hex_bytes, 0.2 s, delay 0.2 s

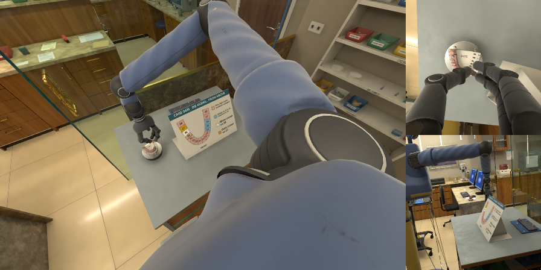R -299 726 532, 5 100 3, 69 -5 72, 4, tips 0 -15 177, 15 8 177, -15 15 179. Base. Head -45 52. Camera 1731, 0 79 61, 100 0 0

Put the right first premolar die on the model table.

7FC7F6823800800800FFF800800800800800800800800800800800800800800
